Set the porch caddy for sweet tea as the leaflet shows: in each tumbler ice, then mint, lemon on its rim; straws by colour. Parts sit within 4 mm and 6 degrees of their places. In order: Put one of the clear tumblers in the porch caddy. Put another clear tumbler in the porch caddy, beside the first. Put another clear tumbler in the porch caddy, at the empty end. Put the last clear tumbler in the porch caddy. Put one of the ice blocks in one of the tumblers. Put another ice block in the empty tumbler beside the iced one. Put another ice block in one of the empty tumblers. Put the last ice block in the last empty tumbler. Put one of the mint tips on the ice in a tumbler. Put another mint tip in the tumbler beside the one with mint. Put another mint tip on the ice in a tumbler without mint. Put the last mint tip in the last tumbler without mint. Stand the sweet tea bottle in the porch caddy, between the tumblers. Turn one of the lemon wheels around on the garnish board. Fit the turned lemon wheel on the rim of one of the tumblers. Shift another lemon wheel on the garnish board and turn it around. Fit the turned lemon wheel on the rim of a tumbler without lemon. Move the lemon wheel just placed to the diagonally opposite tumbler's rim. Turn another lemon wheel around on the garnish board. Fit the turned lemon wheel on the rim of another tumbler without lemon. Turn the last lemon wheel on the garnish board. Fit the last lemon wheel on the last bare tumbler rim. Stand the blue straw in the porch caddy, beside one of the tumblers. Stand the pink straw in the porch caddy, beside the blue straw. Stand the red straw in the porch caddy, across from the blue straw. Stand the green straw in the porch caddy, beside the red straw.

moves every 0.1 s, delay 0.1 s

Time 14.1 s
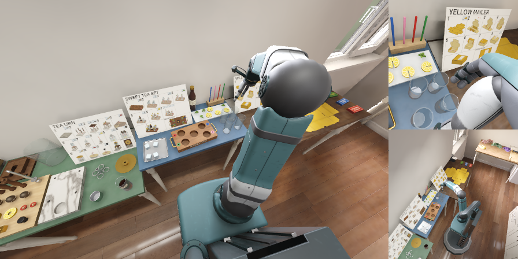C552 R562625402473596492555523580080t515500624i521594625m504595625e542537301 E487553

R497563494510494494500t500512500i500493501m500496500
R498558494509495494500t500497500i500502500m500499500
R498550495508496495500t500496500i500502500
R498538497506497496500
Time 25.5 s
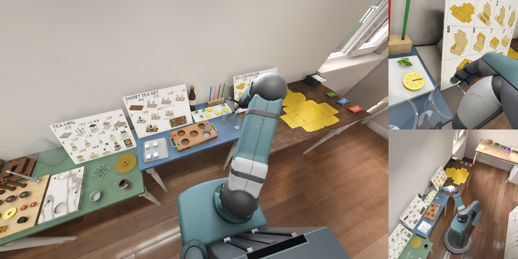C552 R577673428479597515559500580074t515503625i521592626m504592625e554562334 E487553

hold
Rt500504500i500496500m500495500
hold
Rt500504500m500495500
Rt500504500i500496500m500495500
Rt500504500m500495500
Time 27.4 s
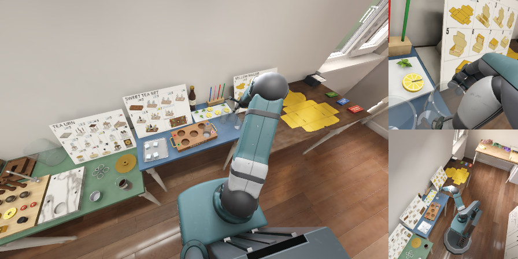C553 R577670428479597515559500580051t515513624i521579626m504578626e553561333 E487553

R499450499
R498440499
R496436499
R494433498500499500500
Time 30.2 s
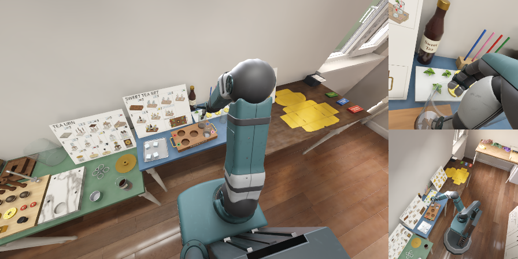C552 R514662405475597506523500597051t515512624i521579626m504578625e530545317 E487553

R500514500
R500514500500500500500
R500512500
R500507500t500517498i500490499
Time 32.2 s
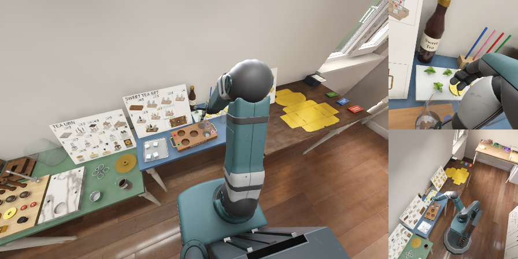C552 R514660406474596507524500597074t515502625i521591626m504591626e530543314 E487553

R524480510500505500500
R539490517500508500500
R552497522500510500500
R560504525500512500500
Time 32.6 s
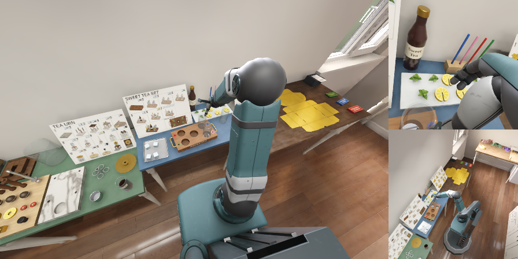C552 R526653411475596509533500595074t515502625i521591626m504591626e535543314 E487553

R562509525500511500500
R558514522500510499500
R550518519500508499500
R535520512500506499500
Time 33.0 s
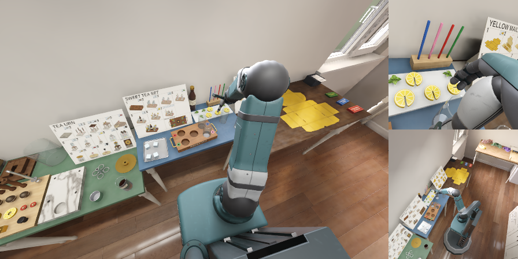C552 R547656420477596512545500589074t515502625i521591626m504591626e541548321 E487553

R520520506
R509512502
hold
R502500500
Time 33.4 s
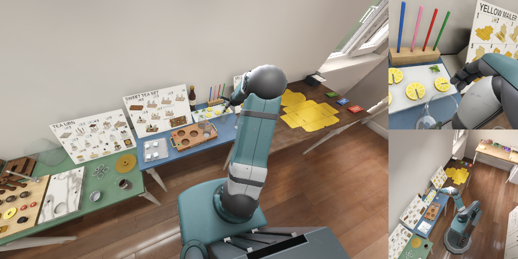C552 R557664423478597513550500587074t515502625i521591626m504591626e545553327 E487553

hold
hold
hold
R500506500
R500512500
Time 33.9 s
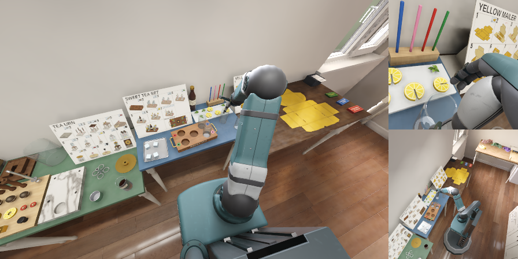C552 R558664424478597513550500587074t515502625i521591626m504591626e545553327 E487553

R500515500
R500515500
R500514500
R500513500
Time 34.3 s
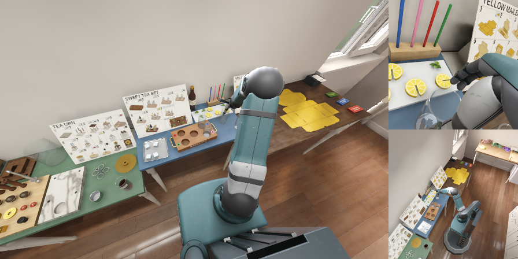C552 R558669424478597513550500587074t515502625i521591626m504591626e546556330 E487553

hold
R500502500
hold
hold
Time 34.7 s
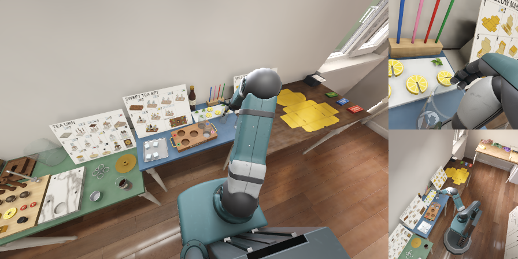C552 R558673424478597513550500587074t515502625i521591626m504591626e546557332 E487553

Rt500504500i500497500m500495500
hold
Rt500504500
Rt500504500i500497500m500495500
Rt500504500m500495500
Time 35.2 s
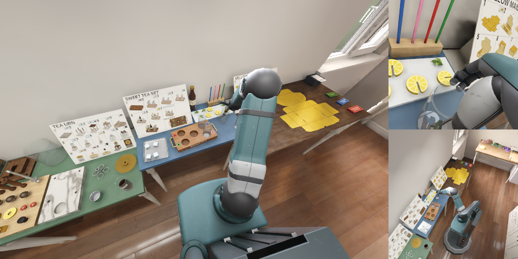C552 R558673424478597513550500587067t515506625i521588626m504587626e546558332 E487553

Ri500497500m500495500
Rt500504500i500497500m500494500
Rt500504500i500497500m500494500
Ri500497500m500494500
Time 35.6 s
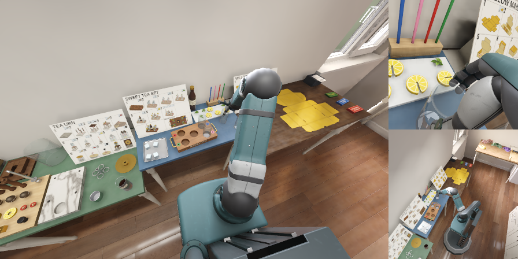C552 R558673424478597513550500587057t515510625i521584626m504580626e546558332 E487553

Rt500499500i500496500m500499500
Ri500496500m500500499
Ri500496500
Ri500495500
Rt500503500i500498500m500498500
Rt500510499i500495499m500497499
Rt500516498i500492498m500495499
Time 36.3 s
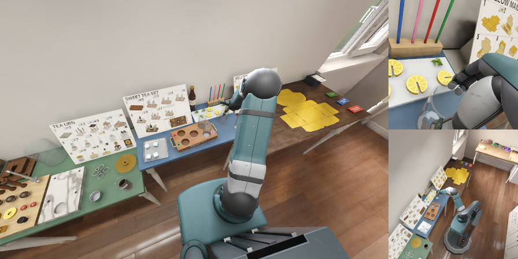C552 R558673424478597513550500587054t515509625i521579626m504578625e546558332 E487553

R500495500t501517498i500490498m500495499
R500486500t501517498i500488498m501493499
R498473498
R495461494
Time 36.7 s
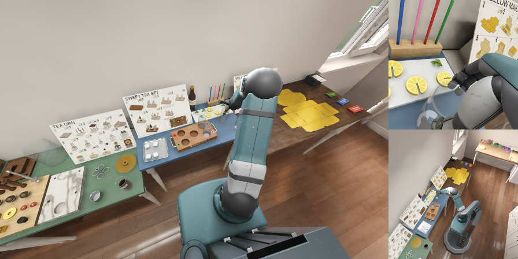C553 R557670424478597513550500587051t515512624i521579625m504578625e546556330 E487553

R488453486500499500500
R479450477500497500500
R471450469500495500500
R466452465499494500500
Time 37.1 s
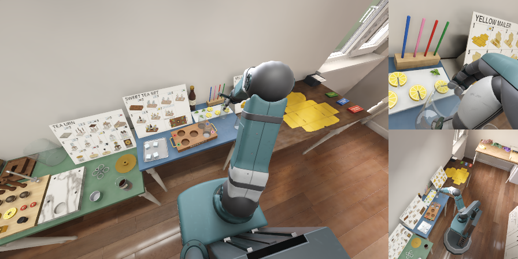C553 R553652418477597513548499588051t515512624i521578625m504577625e542546317 E487553

R462457463499493500500
R459461462499492500500
R454468461499491500500
R450475460499489501500
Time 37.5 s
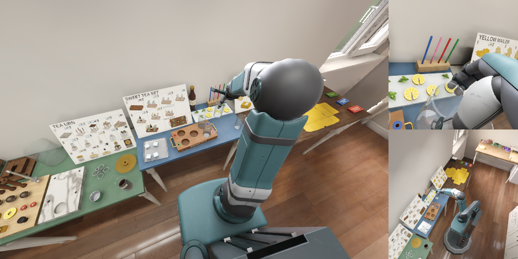C552 R538634403477597511540499592051t515512624i521578625m504577625e536536295 E487553

R446486460499488501500
R443498462500486501500
R442512466500485500500
R443525469499485500500
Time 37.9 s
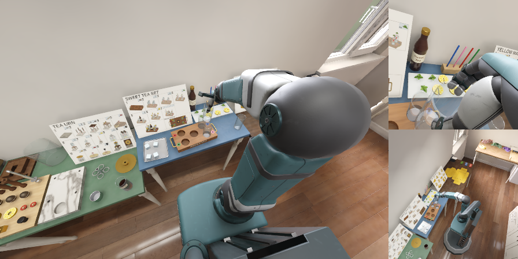C552 R518628386475597507524499597051t515512624i521578625m504577625e534533278 E487553

R445535474499486501500
R448543478499487501500t502517498i499489499
R455547482499488501500
R463548486500490501500
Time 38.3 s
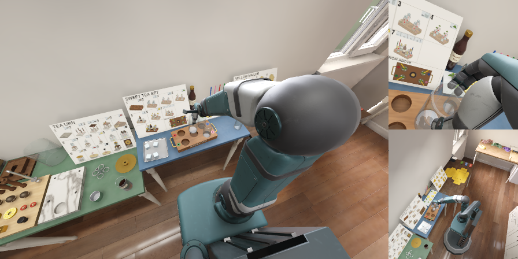C552 R496641375475597501503500600051t515512624i521578625m504577625e531533282 E487553

R473542490500493501500
R485533493
R493521496
hold
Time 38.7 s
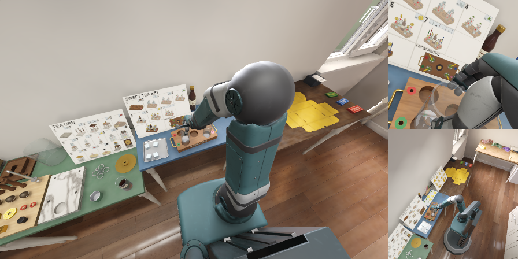C552 R486659371475597498493500600051t516512624i521578626m504577625e524536296 E487553

R498501499
R499500499500499500500
R500500500
R500499500500500500500
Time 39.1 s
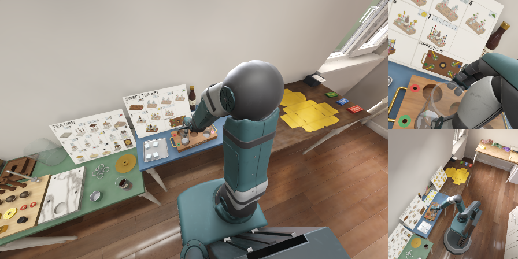C552 R485661370474597498493500600051t516512624i521578626m504577625e523537299 E487553

R500502501500500500500
R500507501500498499500
R499512502500498498500
R499514501
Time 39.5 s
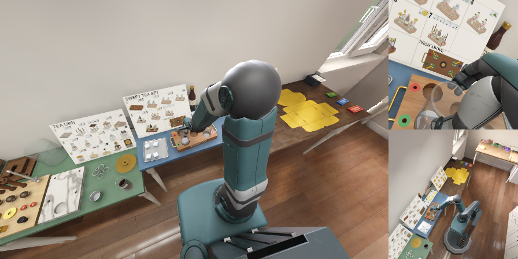C552 R485662371475597498491500600051t516512624i521578626m504577625e522538300 E487553

R500514500
R501514499
R501511499
R500505500
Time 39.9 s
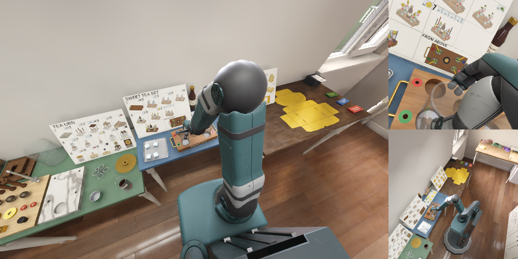C552 R485669371476597498490500600051t516512624i521578626m504577625e520541306 E487553

R500500500
hold
hold
R500500500t501509499i500494499m500497499
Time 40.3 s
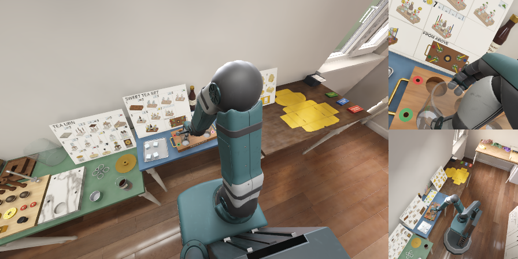C552 R485670371476597498490500600051t516512624i521578626m504577625e519541307 E487553

Rt499500500i500499500m500499500
Rt500498500i500502500m500502500
Rt500496500i500504500m500505500
Rt500492500i500510500m500512500
Rt499493500i500510500m500510500
Rt499498500i500506500m500506500
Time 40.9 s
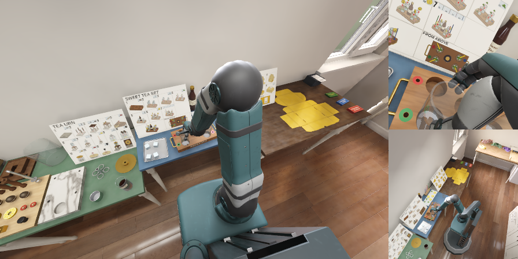C552 R485670371476597498491500600061t516507624i521583626m504583625e519541307 E487553

Ri500501500
R500494500
R500483500
R500473500t500498500i500502500m500503500
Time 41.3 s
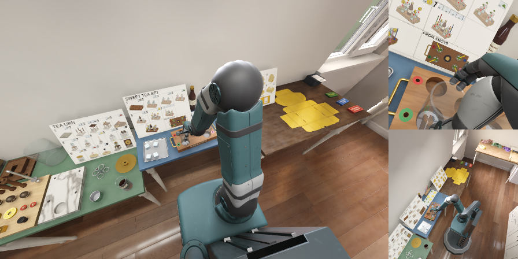C552 R485669371476597498491500600069t515505624i521589626m504589625e520541306 E487553

R501468500
R507469503499502500500i500502500
R518475507499506500500
R533484513498510500500t500499500
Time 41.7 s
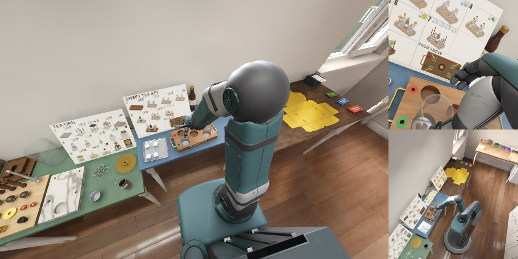C552 R486657371476597498492500600073t515503624i521591626m504591625e525536296 E487553

R549492518497515500500
R559498522497518500500
R564502524497519501500
R567504525497520501500
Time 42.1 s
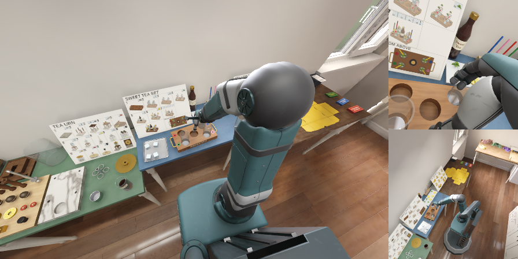C552 R503652378475597499512504599074t515502624i521591626m504591625e530535293 E487553

R569505525497519501500
R569505525498518500500
R569505525498518501500
R570505524498517501500
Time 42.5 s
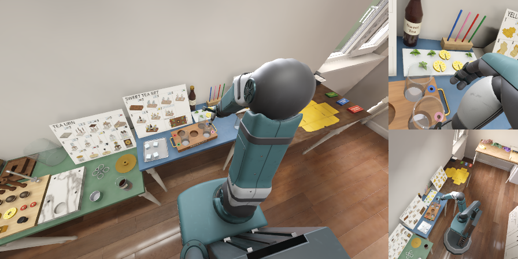C552 R530654388473596502538509592074t515502624i521591626m504591625e535537300 E487553

R570505523498516501500
R569506523498515501500
R569506523498515501500
R565509522498513501500
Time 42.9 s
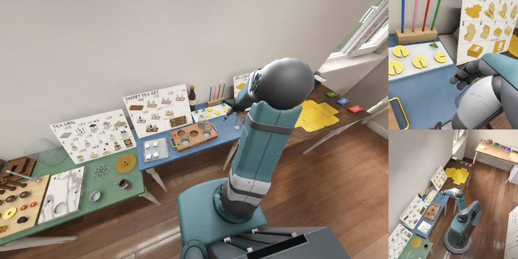C552 R557656399471596505559513580074t515502624i521591626m504591625e543541309 E487553

R559514519498512501500
R546518515499509501500
R530520509500505500500
R515516503500502500500
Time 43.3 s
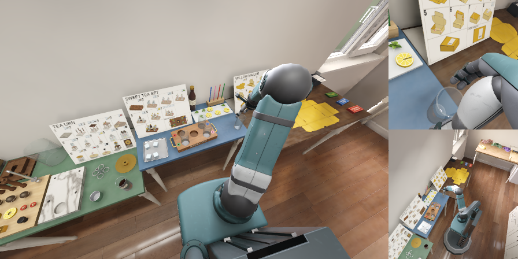C552 R581662408470595507571518568074t515502624i521591626m504592625e554550321 E487553

R507508500
R503502500
hold
hold
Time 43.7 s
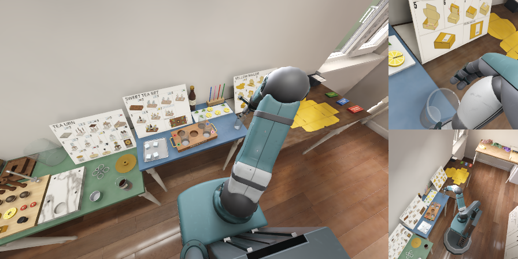C552 R584665408470595507572518567074t515502624i521591626m504591625e555552322 E487553

R500506500
R500512500
R500515500
R500515500
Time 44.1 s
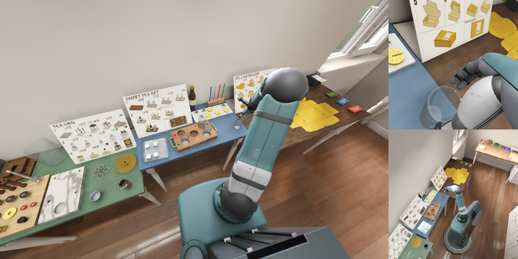C552 R584669408470595507572518567074t515502624i521591626m504591625e556553323 E487553

R500514500
R500512499
R501507500
hold
